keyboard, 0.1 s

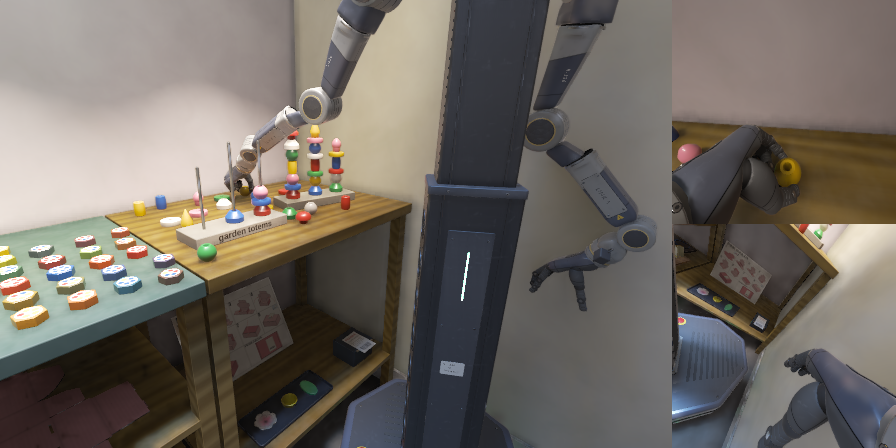R 580 466 800, 0 100 0, -62 0 78, 96, tips 15 -12 123, 21 106 124, 4 106 125, -13 107 122, -28 104 102. L -339 307 1280, 15 85 51, 96 0 -28, 22, tips 15 -20 124, 15 -71 125, 7 -44 69, -10 -40 61, -21 -40 56. Base. Camera 1172, 0 32 95, 100 -1 0

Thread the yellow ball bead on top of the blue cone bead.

L> d1 r13 s3 x14
